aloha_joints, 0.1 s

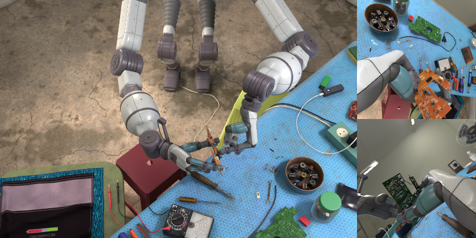R joints 98 7 -35 52 135 -37 -26, 1033 131 132, -7 100 -1, 90 7 44, 72, tips 47 -7 152, 21 114 156, 7 55 142. L joints 109 35 -46 85 59 -81 126, 1002 157 134, 39 -78 -49, -36 -62 69, 0, tips 30 -54 100, 26 -60 154, 8 -54 93. Torso joints 169. Camera 1746 44 1397, -56 -3 -83, -6 100 0
[1.898, 0.615, -0.806, 1.475, 1.035, -1.412, 2.207, 0.00, 0.030, -0.054, 0.100, 0.026, -0.060, 0.154, 0.008, -0.054, 0.093, 1.705, 0.121, -0.617, 0.913, 2.355, -0.641, -0.450, 0.60, 0.047, -0.007, 0.152, 0.021, 0.114, 0.156, 0.007, 0.055, 0.142, 0.169]

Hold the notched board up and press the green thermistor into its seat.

[1.896, 0.606, -0.810, 1.476, 1.031, -1.410, 2.211, 0.00, 0.030, -0.055, 0.100, 0.026, -0.058, 0.154, 0.008, -0.055, 0.094, 1.704, 0.117, -0.619, 0.919, 2.354, -0.632, -0.448, 0.47, 0.048, 0.019, 0.155, 0.023, 0.090, 0.157, 0.007, 0.056, 0.142, 0.169]
